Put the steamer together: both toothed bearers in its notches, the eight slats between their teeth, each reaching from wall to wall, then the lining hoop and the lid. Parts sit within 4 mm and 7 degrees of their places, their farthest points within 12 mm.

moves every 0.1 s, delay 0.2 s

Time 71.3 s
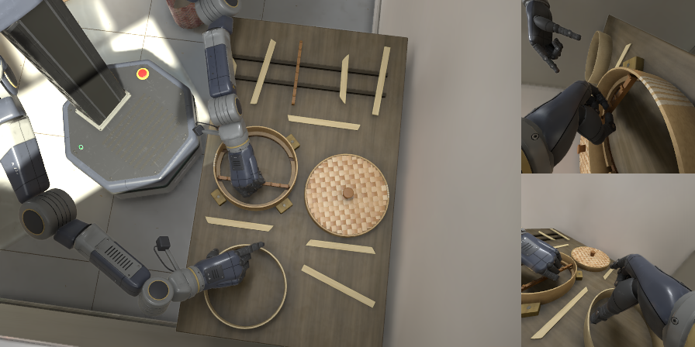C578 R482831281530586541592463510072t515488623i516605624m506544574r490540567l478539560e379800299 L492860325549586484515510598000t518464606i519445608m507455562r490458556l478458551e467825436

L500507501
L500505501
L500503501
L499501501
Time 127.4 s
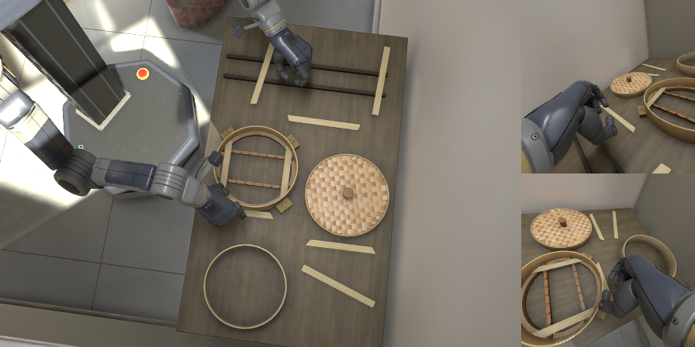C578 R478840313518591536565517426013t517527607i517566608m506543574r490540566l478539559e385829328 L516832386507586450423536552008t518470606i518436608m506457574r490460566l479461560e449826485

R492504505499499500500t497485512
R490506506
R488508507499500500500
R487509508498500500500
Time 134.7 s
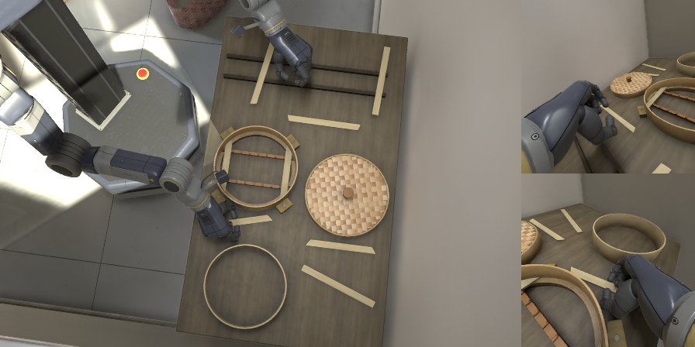C578 R480866301549587509519500402005t517532606i518560608m506544574r490540566l478539560e374840341 L516832386507586450423536552008t518470606i518436608m506457574r490460566l479461560e449826485

Rm500500497r500500497l501500497
Rt501502499i501497499
Rm500500497r500500497
Rm500500497r500501498l500501498
Rr500501498
Rm500500498
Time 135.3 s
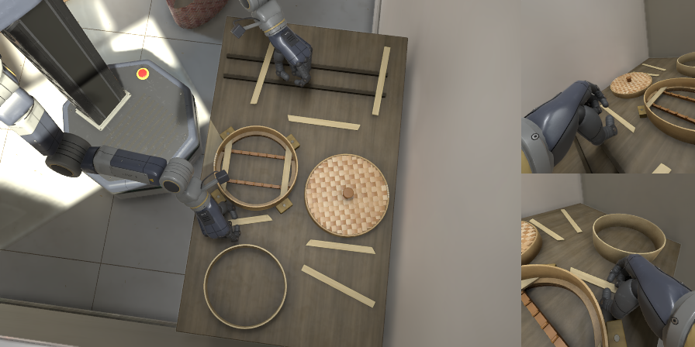C578 R479866301549587509519500402005t518532606i519560608m506544570r490540562l479540556e374840341 L516832386507586450423536552008t518470606i518436608m506457574r490460566l479461560e449826485

R499497500
R499494500
R499487500
R499478500
R499469500
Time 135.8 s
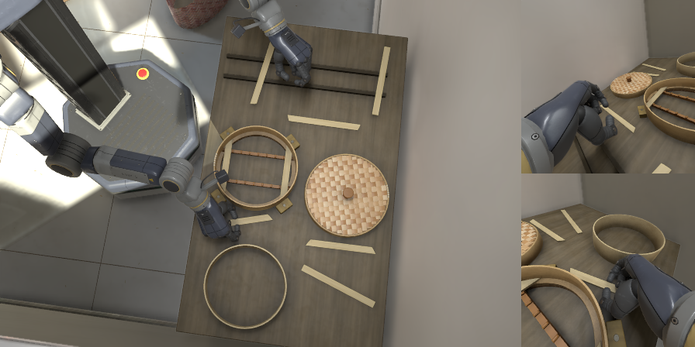C578 R479864301549587509519500402004t518532606i519560608m506544568r490541561l479540555e374840341 L516832386507586450423536552008t518470606i518436608m506457574r490460566l479461560e450826485

R499463500
R499462500
R499465500e511491488
R499473500
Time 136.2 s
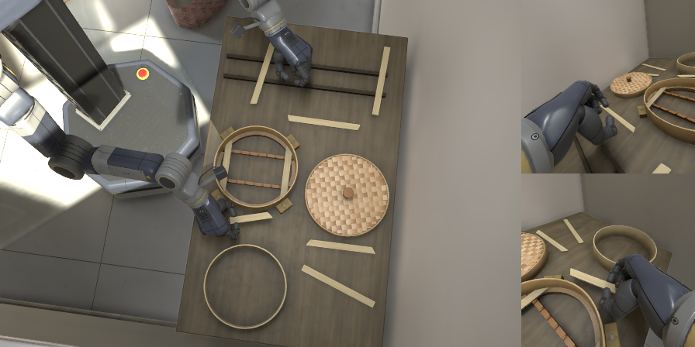C578 R479851301549587509519500402004t518532606i519560608m506544568r490541561l479540555e378837338 L516832386507586450423536552008t518470606i518436608m506457574r490460566l479461560e450826485

R499481500
R499489500
hold
hold
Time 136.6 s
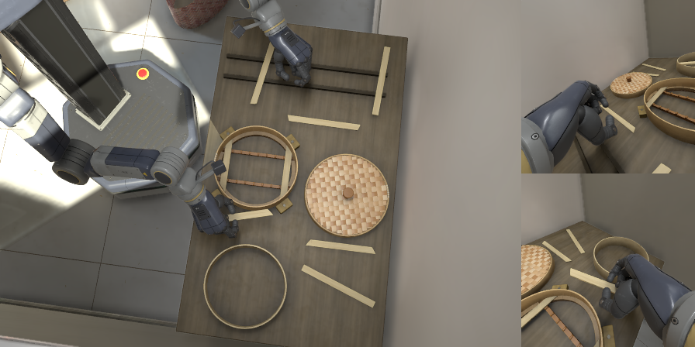C578 R480840301549587509519500402004t518532606i519560608m506544568r490541561l479540555e381835335 L516832386507586450423536552008t518470606i518436608m506457574r490460566l479461560e449826485

hold
R499495500
R499491500
R499489500
R498490500
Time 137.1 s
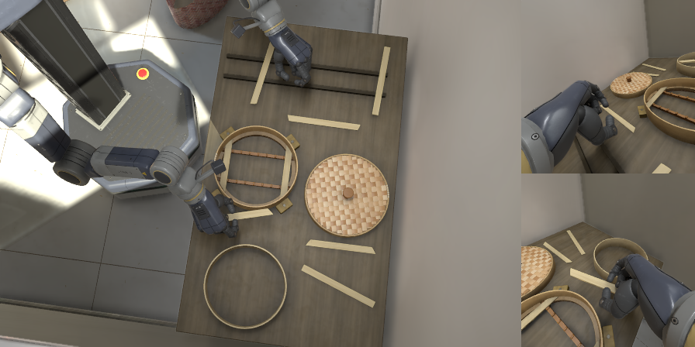C578 R480838301549587509519500402004t518532606i519560608m506544568r490541561l479540555e382834335 L516832386507586450423536552008t518470606i518436608m506457574r490460566l479461560e449826485

R498490500
R499490500
hold
R499498501
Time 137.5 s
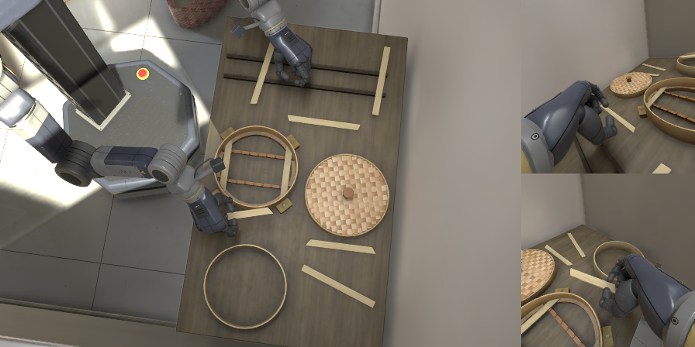C578 R479834301549587509519500402004t518532606i519560608m506544568r490541561l479540555e384833334 L516832386507586450423536552008t518470606i518436608m506457574r490460566l479461560e449826485

hold
R499499500
hold
R499500501501499500500
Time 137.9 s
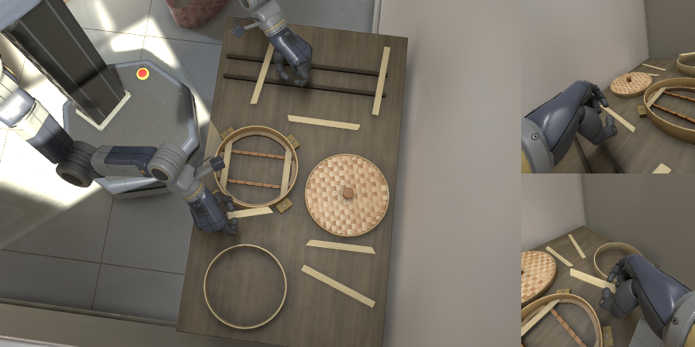C578 R480833301549587509519500402004t518532606i519560608m506544568r490541561l479540555e384833334 L516832386507586450423536552008t518470606i518436608m506457574r490460566l479461560e449826485

R498501503501497500500t499501499i500497498
R498502506501493500500
R498503508502490500500
R498504511503487500500
R499505514503485500500
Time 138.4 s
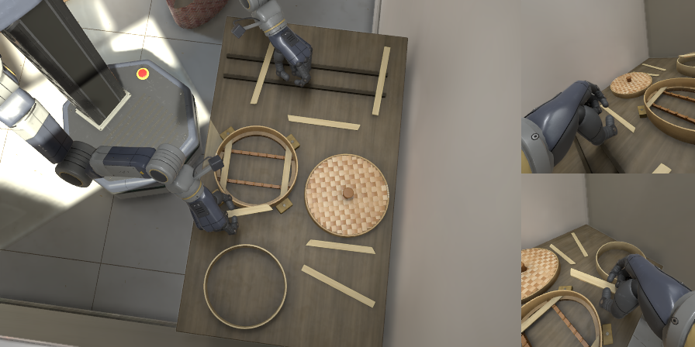C578 R479834304548587514527501404005t518532606i518560608m506544568r490541561l479540555e382834334 L516832386507586450423536552008t518470606i518436608m506457574r490460566l479461560e449826485

R499506515504483501500
R499506516504482501500
R499506516503482501500
R499507516503483502500
